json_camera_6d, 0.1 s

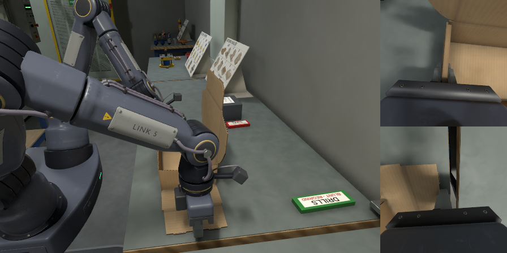R 17 230 558, 3 90 43, 13 42 -90, 0. L -34 56 902, 54 73 43, 14 42 -90, 10. Base. Camera 462, -3 -90 -43
{"right": {"position": [0.017, 0.230, 0.558], "rotation": [0.991, -0.083, 0.101, 0.127, 0.422, -0.898], "gripper": 0.000}, "left": {"position": [-0.034, 0.056, 0.902], "rotation": [0.831, -0.542, -0.125, 0.140, 0.420, -0.896], "gripper": 0.010}, "base": [0.000, 0.000, 0.000]}

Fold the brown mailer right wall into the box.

{"right": {"position": [0.016, 0.217, 0.557], "rotation": [0.991, -0.090, 0.099, 0.128, 0.442, -0.888], "gripper": 0.004}, "left": {"position": [-0.034, 0.068, 0.909], "rotation": [0.823, -0.552, -0.134, 0.140, 0.426, -0.894], "gripper": 0.008}, "base": [0.000, 0.000, 0.000]}
